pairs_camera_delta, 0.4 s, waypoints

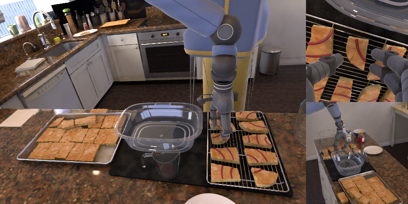R 258 99 747, 16 82 55, 1 -56 83, 49, tips 0 -37 176, 15 35 178, -15 35 178. Base. Camera 615, -15 -82 -55

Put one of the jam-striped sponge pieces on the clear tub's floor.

position x=+5 y=+26 z=+18 rotation rx=+0.0 ry=+0.1 rz=+0.1 grip=-16 thumb thumb_x=+0 thumb_y=+11 thumb_z=+0 index index_x=+0 index_y=-11 index_z=+0 middle middle_x=+0 middle_y=-11 middle_z=+0 | base forward=+0 left=+0 turn_left=+0.0
